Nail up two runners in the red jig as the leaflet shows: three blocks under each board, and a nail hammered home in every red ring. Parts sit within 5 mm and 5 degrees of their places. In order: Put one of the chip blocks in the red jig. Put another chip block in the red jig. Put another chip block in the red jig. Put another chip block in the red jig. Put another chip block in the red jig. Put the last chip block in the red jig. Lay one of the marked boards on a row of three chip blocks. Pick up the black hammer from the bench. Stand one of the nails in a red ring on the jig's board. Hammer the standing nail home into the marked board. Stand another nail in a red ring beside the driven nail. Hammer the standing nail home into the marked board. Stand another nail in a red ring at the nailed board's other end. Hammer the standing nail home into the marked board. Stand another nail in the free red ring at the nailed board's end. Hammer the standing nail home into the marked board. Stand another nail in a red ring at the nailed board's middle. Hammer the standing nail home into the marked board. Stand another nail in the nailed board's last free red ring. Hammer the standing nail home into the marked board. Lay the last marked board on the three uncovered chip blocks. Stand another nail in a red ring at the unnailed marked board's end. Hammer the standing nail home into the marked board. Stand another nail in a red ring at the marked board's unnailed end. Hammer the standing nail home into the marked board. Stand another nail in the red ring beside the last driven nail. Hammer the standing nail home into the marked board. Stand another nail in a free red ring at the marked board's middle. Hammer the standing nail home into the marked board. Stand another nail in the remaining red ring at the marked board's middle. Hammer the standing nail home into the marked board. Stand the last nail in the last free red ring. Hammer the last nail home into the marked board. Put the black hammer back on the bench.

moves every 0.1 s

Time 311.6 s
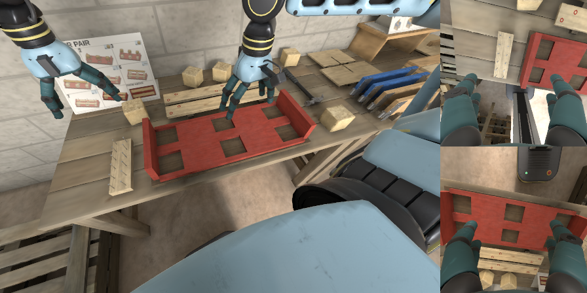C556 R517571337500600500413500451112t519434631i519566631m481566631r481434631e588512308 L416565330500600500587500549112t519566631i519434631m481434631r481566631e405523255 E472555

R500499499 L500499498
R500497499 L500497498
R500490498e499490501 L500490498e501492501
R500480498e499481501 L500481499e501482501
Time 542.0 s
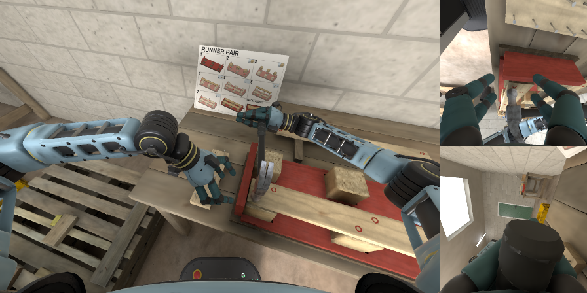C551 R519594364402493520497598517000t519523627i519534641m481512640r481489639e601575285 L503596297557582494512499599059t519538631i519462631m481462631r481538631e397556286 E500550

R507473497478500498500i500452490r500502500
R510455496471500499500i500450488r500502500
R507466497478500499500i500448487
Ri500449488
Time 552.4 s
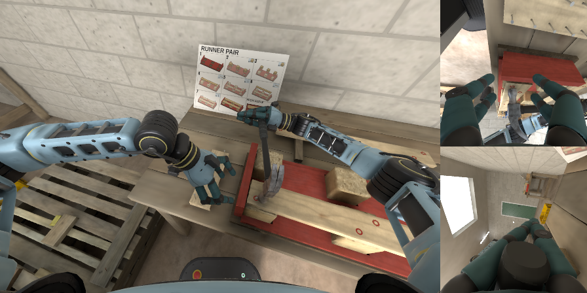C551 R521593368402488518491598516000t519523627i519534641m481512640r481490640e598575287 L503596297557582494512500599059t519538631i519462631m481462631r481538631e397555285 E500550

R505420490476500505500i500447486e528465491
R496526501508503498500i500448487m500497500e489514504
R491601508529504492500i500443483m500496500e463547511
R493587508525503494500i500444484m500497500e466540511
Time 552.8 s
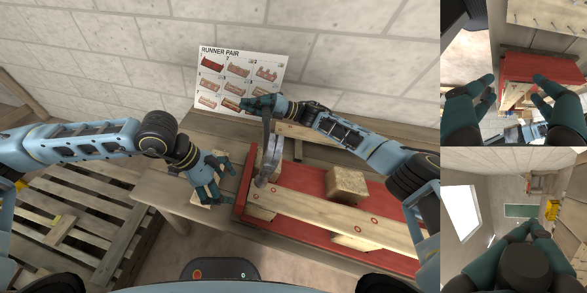C551 R521585369402489519490599510000t519523627i519533641m481513640r481490640e600573289 L503596297557582494512499599059t519538631i519462631m481462631r481538631e397556287 E500550

R499504500500501500500i500439480m500497499e499502500
R506410489471498506500i500440481e533458491
R508393486466497507500i500437477m500501500e537450488
R502481494495499501500i500439480m500496499e504493501
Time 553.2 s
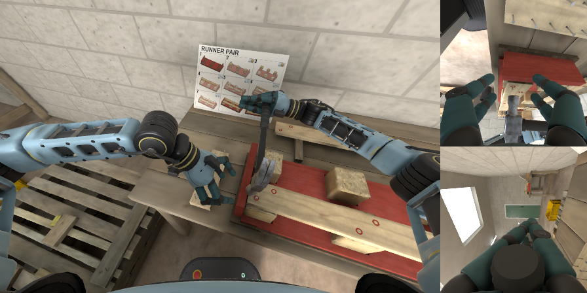C551 R522572367403488520487599497000t519521628i519530641m481519641r481490640e605567286 L503596297557582494512499599059t519538631i519462631m481462631r481538631e397555286 E500550

R494580505523502494500i500438477m500491499e468536512
R492600509529502493500i500440479m500494499
R495544504512502497500i500438477m500497499
R502445494482499503500i500440480
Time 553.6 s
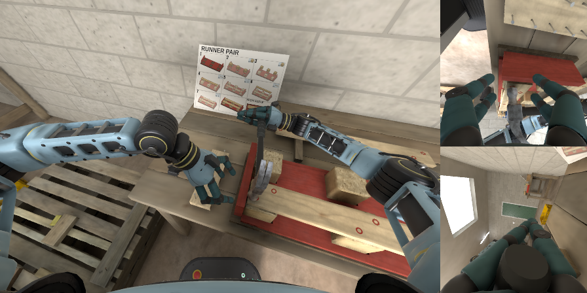C551 R521593369402488518491598517000t519522628i519531641m481510640r481489640e596576288 L503596297557582494512500599059t519538631i519462631m481462631r481538631e397555285 E500550

R508382485463497507500i500438477r500501500e541445487
R505439491482499504500i500440480m500501500e520472495 L500499496500500500500
R496547503515501497500i500439477m500496500e478523508
R492604509529503492500i500441480m500495500e460548514
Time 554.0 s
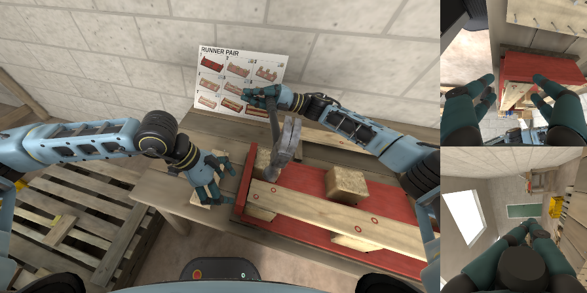C551 R523570367403488520487599495000t519521628i519530641m481513640r481489640e603569288 L503596297557582494512499599059t519538631i519462631m481462631r481538631e397555287 E500550

R493578507522502494500m500498500r500498500e468536510
R500513499497501495500i500438477m500499500r500501500
R506469493474500493500r500499500
R508459491470501494500m500501500r500502499
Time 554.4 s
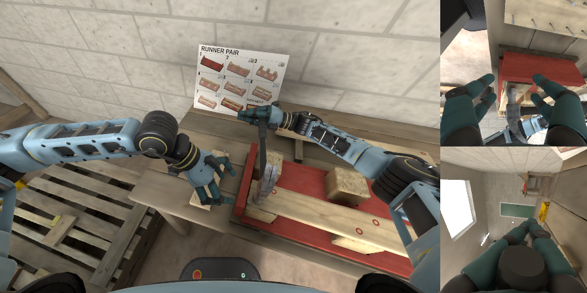C551 R522591368402494518495600506000t519521628i519530641m481512640r481488640e599573287 L503597296557582493512500599059t519538631i519462631m481462631r481538631e397555285 E500550

R506473495479501496500m500497499r500502499
Rm500492499
Ri500441480m500491498
Ri500439477
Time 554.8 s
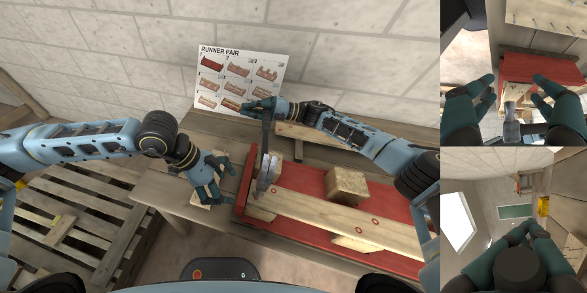C551 R523584368402500520498600491000t519521628i519530641m481516641r481490639e604568286 L503596297557582493512500599059t519538631i519462631m481462631r481538631e397555286 E500550

Rm500491498 Lt500498500i500503500m500502500r500497500
Rm500491498 L500497499502502500500t500495500i500507500m500507500r500493500
Ri500441479m500489498 L502496501503504499500t500499500i500501500m500501500r500499500
R500498499i500439477m500488498 L504493504506509499500t500494499i500510499m500510499r500490499
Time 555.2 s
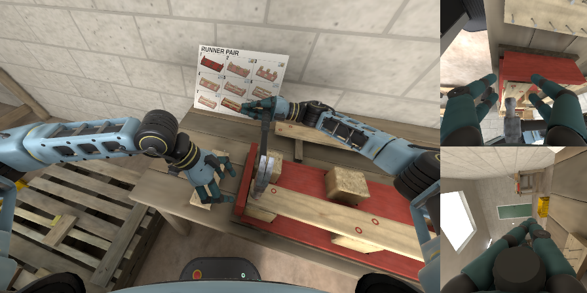C551 R523584368402500520498600492000t519521628i519530641m481513640r481490639e604568286 L503596297557582494514498599052t519535631i519466631m481466631r481534631e397555286 E500550

Ri500441479 L506491505509513498500t500499500i500501500m500501500r500499500
Ri500439477m500492498 L507488506511517498500t500499500
Ri500441479m500491498 L508487507512518498500
Ri500439477 L508487507512518498500
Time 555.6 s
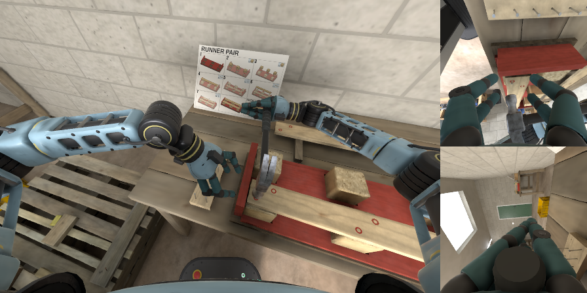C551 R523584368402500520498600492000t519521628i519530641m481512640r481490639e604568286 L506592299557582493532486594049t519533631i519468631m481468631r481532631e399555288 E500550

Ri500441479m500491498 L508487507512518497500
Ri500439477 L508487508512519497500
Ri500441479 L508487507513519497500
Ri500439477m500490498 L507486508513518498500
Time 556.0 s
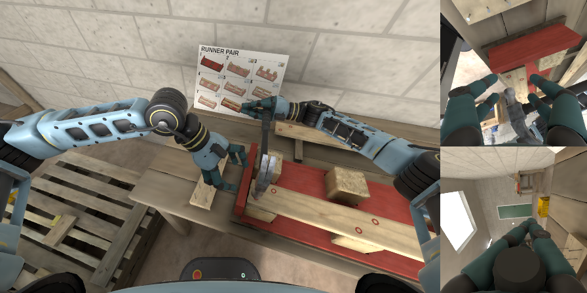C551 R523584368402500520498600492000t519521628i519530641m481511640r481490639e604568286 L509588303558581491551472581049t519533631i519467631m481467631r481533631e403554291 E500550

Ri500441479m500490498 L508486507513518498500
Ri500439477 L508486507512518498500
Ri500441479 L508487507512519497500
Ri500439477 L507487508512519497500
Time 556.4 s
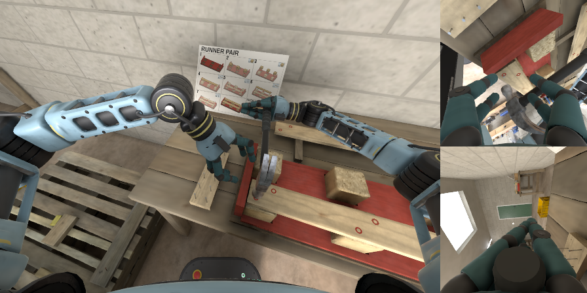C551 R523584368402500520498600492000t519521628i519530641m481512640r481490639e603568286 L512583306557581491567460563049t519533631i519467631m481467631r481533631e407553293 E500550

Ri500441479m500489498 L507487508512518497500
Ri500439477 L508486508513518497500
Ri500441479m500488497 L508487507513518498500
Ri500439477m500489498 L508487507513518498500
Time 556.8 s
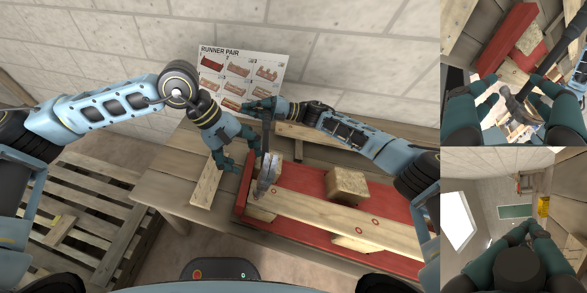C551 R523584368402500520498600492000t519521628i519530641m481513640r481490639e604568286 L514579309557581490578450539049t519533631i519467631m481467631r481533631e411552296 E500550

Ri500441479 L508487507512518498500
Ri500439477m500488497 L508487507512518497500
Ri500441479 L507487507512519497500
Ri500439477m500486496 L507486507513519497500
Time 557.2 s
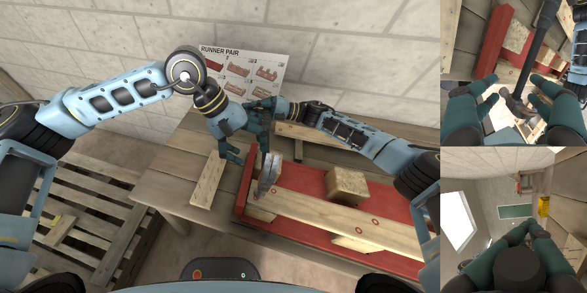C551 R523584368402500520498600492000t519521628i519530641m481510640r481490639e603568286 L517574312557581489582445513049t519533631i519467631m481467631r481533631e415551298 E500550

Ri500441479 L507487507513518498500
R499494499497499498500i500439477 L511494505511516498500
R499488501499499495500i500441479m500489497 L515503503509513498500
R499487502499499494500i500439477 L513507501506509498500
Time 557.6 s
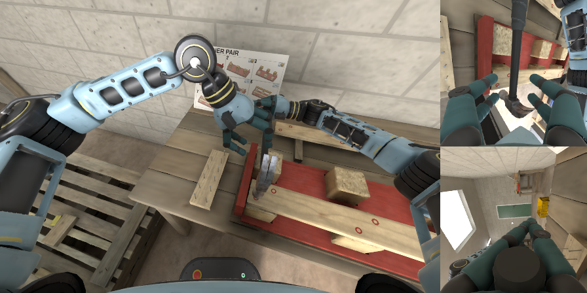C551 R523583368402501519500600494000t519521628i519530641m481507638r481490639e603567287 L521572314556582488581443488049t519533631i519467631m481467631r481533631e421550300 E500550

Ri500441479
Ri500439477m500491498
R499498498494500499500i500441479 L499500498
Ri500439477m500492498
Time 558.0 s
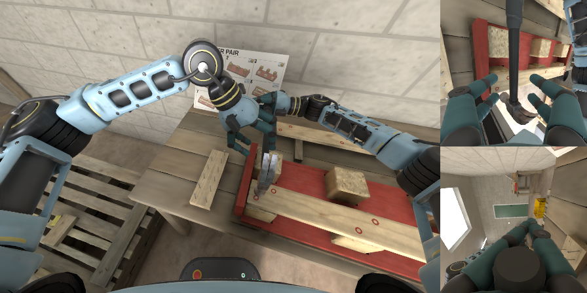C551 R523581369402504519503600496000t519521628i519530641m481509639r481490639e604565287 L523573315556582488580442483049t519533631i519467631m481467631r481533631e422551300 E500550

R499498498493500500500i500441479m500493498
R499499499493500500500i500439477
Ri500441479
Ri500439477m500491498
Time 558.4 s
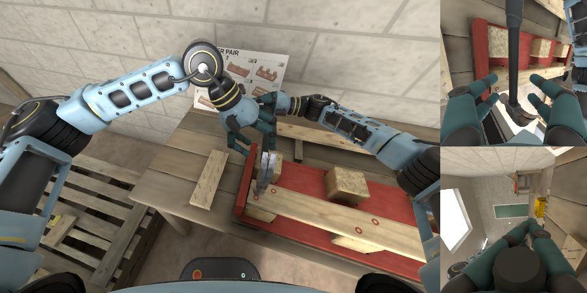C551 R523581369402504519503600495000t519521628i519530641m481509639r481490639e603565287 L523574315557582488580442483049t519533631i519467631m481467631r481533631e422551300 E500550

R499498498494500499500i500441479
Ri500439477
Ri500441479m500491498 L500500499t500495500i500505500m500505500r500495500
Ri500439477m500492498 L502503498
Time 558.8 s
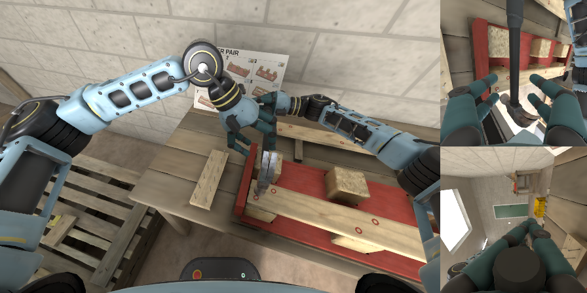C551 R523582369402504519503600494000t519521628i519530641m481510639r481490639e604565287 L523574315557582488580442484049t519533631i519467631m481467631r481533631e422551300 E500550

Ri500441479 L505508498t500495500m500505500
Ri500439477 L509515497t500496500i500505500m500505500r500496500
Ri500441479m500491498 L511519497499500500500t500496499i500507499m500507498r500494499
Ri500439477m500490498 L509514497t500499500i500501500m500501500r500499500
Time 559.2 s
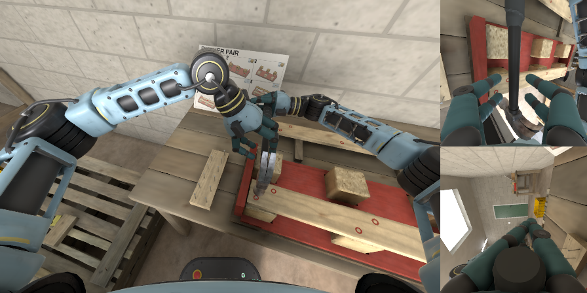C551 R523582369402504519503600494000t519521628i519530641m481510639r481490639e604565287 L526577315556582488580442484037t519527631i519473631m481473631r481527631e424553301 E500550

Ri500441479 Lt500495499i500508498m500509498r500492498
Ri500439477m500491498 Lt500500501i500500501m500499501r500500501
Ri500441479 Lt500496500i500507499m500506499r500494499
Ri500439477 Lt500501501i500499501m500499501r500501501
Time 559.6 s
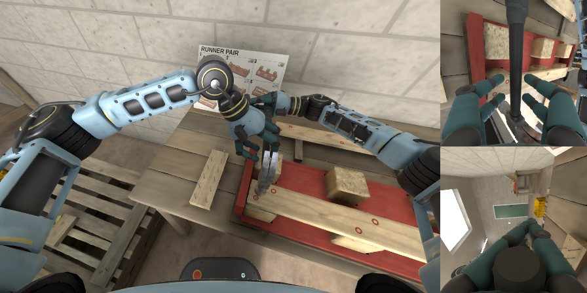C551 R523581369402504519503600494000t519521628i519530641m481511640r481490639e604565287 L528580314556582487580442484029t519524631i519478630m481478630r481523630e425554301 E500550

Ri500441479 Lt500496501i500503501m500504501r500497501
Ri500439477 Lt500496500i500503501m500503501r500497501
Ri500441479 Lt500495500i500504500m500504500
Ri500439477 Lt500494500i500505500m500505500r500495500
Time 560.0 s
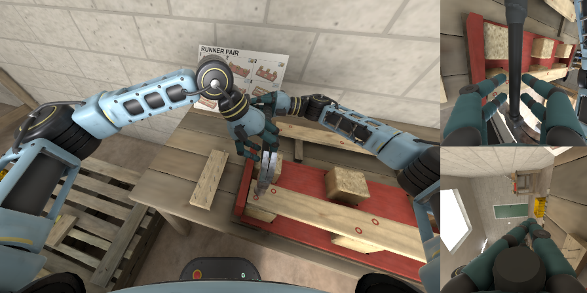C551 R523582369402504519503600494000t519521628i519530641m481511640r481490639e604565287 L528580314556582487580442484021t519519631i519481631m481482631r481519631e425554301 E500550

Ri500441479m500490498 Lt500495500i500505500m500505500r500495500
Ri500439477 Lt500500499i500505500m500505500r500495500
Ri500441479 Lt500494498i500507497m500508497r500492497
Ri500439477 Lt500484493i500521490m500522489r500478490
Ri500441479 Lt500475488i500532481m500533480r500465480
Ri500439477m500485497 Lt500474486i500535478m500536477r500463477
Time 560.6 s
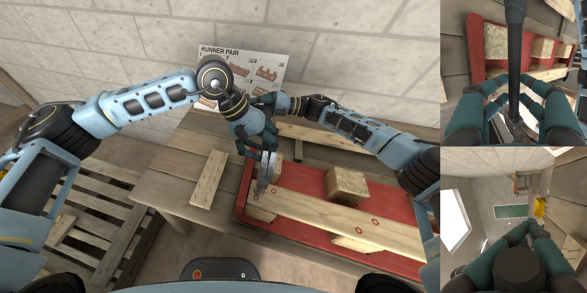C551 R523582369402504519503600494000t519521628i519530641m481515641r481490639e604565287 L528580314556582487580442484013t519516630i519486630m481486631r481516631e425554301 E500550

Ri500441479m500484497 Lm500535477
Ri500439477 Lt500475487
Ri500441479m500484496
Ri500439477m500484496
Ri500441479m500485496
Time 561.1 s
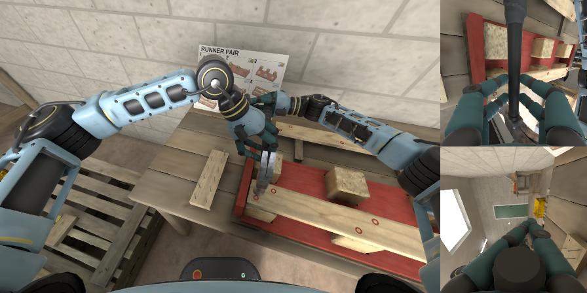C551 R523581369402504519503600494000t519521628i519530641m481509639r481490639e604565287 L528580314556582487580442484013t519515630i519486630m481486631r481515631e425554301 E500550

R499498498493499500500i500439477
Ri500441479
Ri500439477
Ri500441479
R499499498500500500500t500511492i500487499m500502500r500498500
